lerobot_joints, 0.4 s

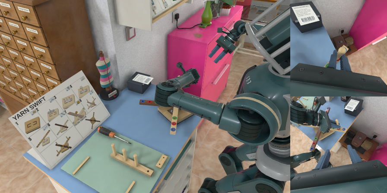R joints 63 85 -49 127 -75 64 -12, 401 -247 238, 38 52 -77, 81 -59 0, 55. L joints 91 11 -107 97 -137 53 77, 527 -93 103, 61 -37 -70, -51 -86 1, 12. Torso joints 359. Base. Camera -50 834 909, 52 -57 -64, -77 -64 -6
{"right_j1.pos": 63.2, "right_j2.pos": 85.0, "right_j3.pos": -48.6, "right_j4.pos": 127.3, "right_j5.pos": -74.6, "right_j6.pos": 63.9, "right_j7.pos": -12.5, "right_grip.pos": 50, "left_j1.pos": 91.5, "left_j2.pos": 10.8, "left_j3.pos": -107.1, "left_j4.pos": 96.6, "left_j5.pos": -136.9, "left_j6.pos": 53.0, "left_j7.pos": 77.1, "left_grip.pos": 11, "t1.pos": 359.1, "forward.pos": 0.0, "left.pos": 0.0, "turn_left.pos": 0.0}

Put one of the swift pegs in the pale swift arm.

{"right_j1.pos": 63.2, "right_j2.pos": 84.9, "right_j3.pos": -48.6, "right_j4.pos": 127.3, "right_j5.pos": -74.6, "right_j6.pos": 63.9, "right_j7.pos": -12.4, "right_grip.pos": 50, "left_j1.pos": 91.3, "left_j2.pos": 10.5, "left_j3.pos": -108.2, "left_j4.pos": 96.2, "left_j5.pos": -137.7, "left_j6.pos": 52.2, "left_j7.pos": 78.2, "left_grip.pos": 0, "t1.pos": 359.1, "forward.pos": -0.1, "left.pos": 0.0, "turn_left.pos": 0.0}
